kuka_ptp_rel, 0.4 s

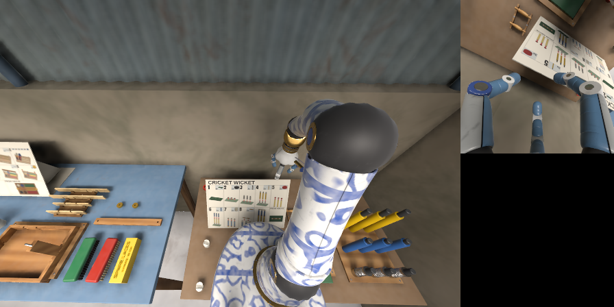R joints -5 14 -17 118 5 49 -106, 434 -68 337, 0 0 -100, 0 100 0, 63, tips 0 -40 147, 34 19 147, -34 20 147. Torso joints 575. Base. Camera 19 153 917, 66 2 -75, 2 -100 0

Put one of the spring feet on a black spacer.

PTP_REL {A1 -1.30, A2 -1.67, A3 0.13, A4 -0.29, A5 -0.85, A6 1.82, A7 2.49}
GRIP(62.7)
